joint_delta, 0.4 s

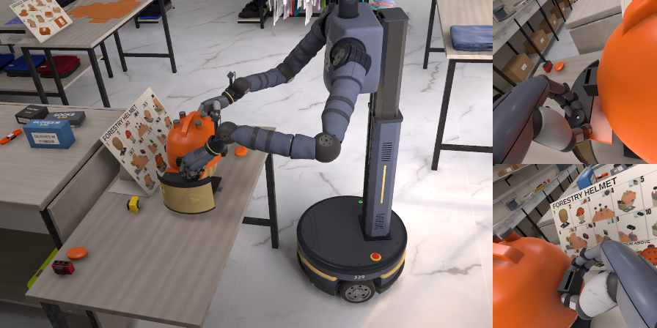R joints 38 13 -52 93 11 -39 102, 610 109 225, 22 88 -42, 97 -24 0, 29, tips 14 24 124, 23 68 125, 6 69 125, -10 43 56, -22 42 51. L joints 34 57 -29 90 49 -54 38, 629 408 196, 18 -19 -96, -96 -26 -13, 25, tips 23 -28 124, 23 -71 125, 6 -66 124, -10 -40 59, -21 -40 54. Torso joints 736. Base. Camera 340 1726 1163, 6 -81 -58, -100 -2 -9

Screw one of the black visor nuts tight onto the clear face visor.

R501501500501502498500485t505544479i498476492m500478490r500499500l500500500 L532363493538138179919492t493492498i500504499m500502500r500500504l500501504 B500500500
